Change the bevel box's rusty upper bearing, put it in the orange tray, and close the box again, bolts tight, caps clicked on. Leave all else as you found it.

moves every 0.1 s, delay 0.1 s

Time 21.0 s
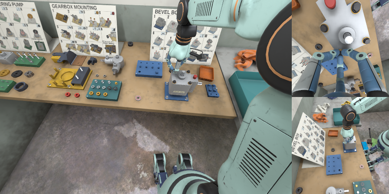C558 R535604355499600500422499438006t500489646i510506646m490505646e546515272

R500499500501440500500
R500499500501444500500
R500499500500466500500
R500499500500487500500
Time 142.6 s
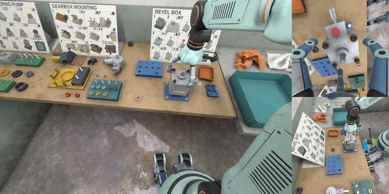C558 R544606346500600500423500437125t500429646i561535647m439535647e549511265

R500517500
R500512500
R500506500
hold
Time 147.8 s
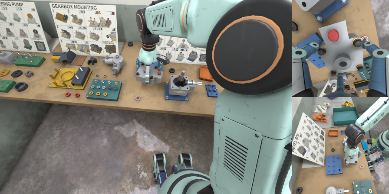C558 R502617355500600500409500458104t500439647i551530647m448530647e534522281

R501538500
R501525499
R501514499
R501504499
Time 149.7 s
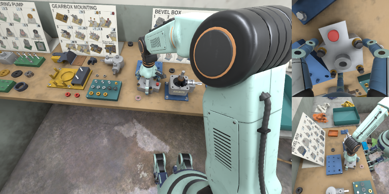C558 R502633355500600500409500458121t500431647i559535647m441534647e532526286

R500479499
R500472500
R500472500
R500482500
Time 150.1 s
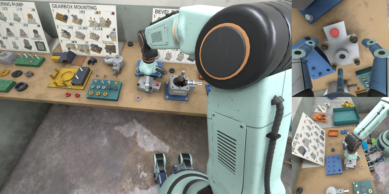C558 R502623355499600500409500458122t500431647i559535647m440534646e534523282

hold
hold
hold
R501492500t500512499i491494499m511494500
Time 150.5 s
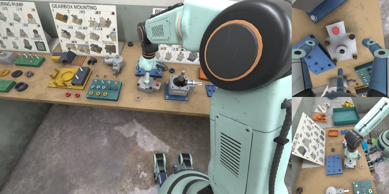C558 R502620355500600500409500458122t500431647i559535647m440534646e534522281

R501484500
R503476499500497500500t500510500i491494500m511494500
R507472498500494500500t500505500i489494500m511494500
R514470496500492500500t500504500i489494500m511494500
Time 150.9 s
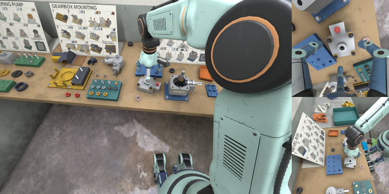C558 R503611355499600500411500454094t500444647i548527647m454527646e536519278

R520470495500492500500t500505500i490494500m510494500
R525471494500491500500t500507500i490494500m510494500
R528473493499491499500t500508500i490494500m510494500
R529476492499491499500t500511500i490494500m509494500
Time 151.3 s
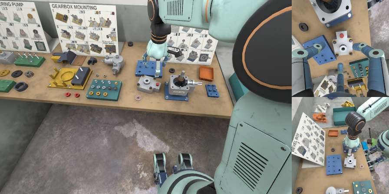C558 R514598352499600500418500443069t500451647i535520647m466520647e541514271

R531478493500491500500t500512500i496498500m504497500
R533483492500491500500t500512500i496498500m503498500
R535490491500491499500t500503499i495497499m505497499
R536496491500491499500t500512496i481489493m519490493
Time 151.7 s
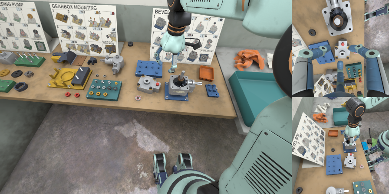C558 R528591348499600501427500432051t500464646i528516646m472516646e546510264

R535500491499491499500t500505499i495497499m505497499
R529505493499491500500t500514497i487492495m513493495
R522510495500491500500t500497502i509505503m490506503
R514517497500492499500m490506503
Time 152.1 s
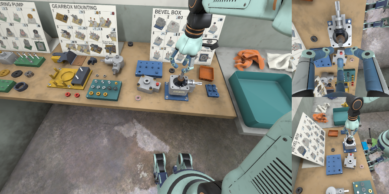C558 R541593345499600500437499422027t500475644i517510643m483510643e549509261

R507524498500494499500
R503527500500496499500t500498501
R502527500
R500523500500500500500
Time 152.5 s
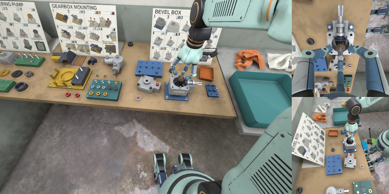C558 R543604345500600500442500418047t500468647i527515646m473516646e549510263

R500517500
R500510500
hold
hold
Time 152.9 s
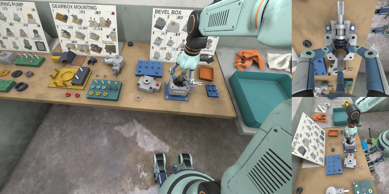C558 R543609345500600500442500419047t500468647i527515646m473516646e549511265

hold
Rt500505500i497498500m504498500
hold
Rt500505500i497498500m504498500
Rt500505500i497498500m504498500
Rt500505500i497499500m503498500
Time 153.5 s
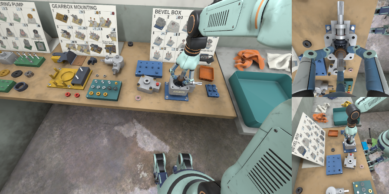C558 R543609345500600500442500419038t500474647i524513646m477514646e549511265

Rt500505500i497499500m503498500
Rt500505500i497498500m504498500
Rt500505500i497498501m504498500
Rt500499500i497498501m499500500
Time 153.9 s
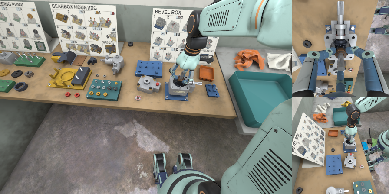C558 R543609345500600500442500419029t500480647i521512647m480512647e549511265

Rt500503499i497499499m503498499
Rt500508497i492496496m509494496
Rt500510496i492495495m511494495
R500499500
R500497500
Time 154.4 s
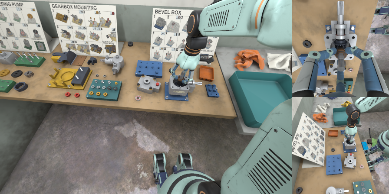C558 R543609345500600500442500419027t500481647i520511646m481511646e549511265

R500493500t500507497m509494496
R500488499i491496496m508494496
R500483499
R500478500
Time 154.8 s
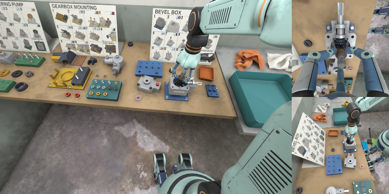C558 R543605345500600500442500419027t500481647i520511646m481511646e549510263

R500475500
R500474500
R500478500
R500482500
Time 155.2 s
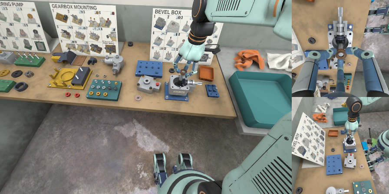C558 R543594345500600500442500419027t500481647i519511646m481511646e549509260

R500488500
R500495500
R500499500
hold
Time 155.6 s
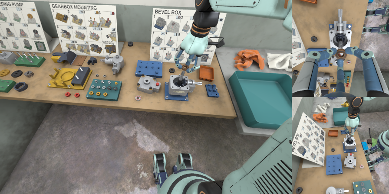C558 R543590345500600500442500419027t500481647i519511646m481511646e549508260

hold
R513501508500501500500
R528505518500502500500
R540513526500503500500
R547520531500504500500
